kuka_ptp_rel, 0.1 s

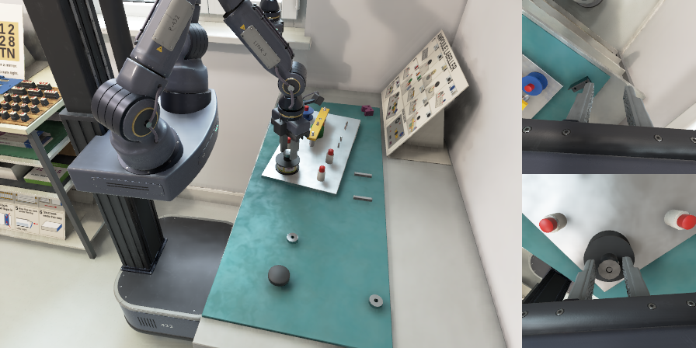R joints -62 62 -46 105 36 41 136, 405 -5 81, 0 0 -100, 70 -72 0, 34. L joints -13 2 -47 121 -21 49 8, 290 401 190, 0 0 -100, -48 87 0, 38. Torso joints 529. Base. Camera 461 -833 714, -12 74 -66, 99 16 0

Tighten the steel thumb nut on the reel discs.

R: PTP_REL {A1 1.95, A2 -1.15, A3 2.76, A4 -0.29, A5 -3.94, A6 -1.09, A7 -9.49}
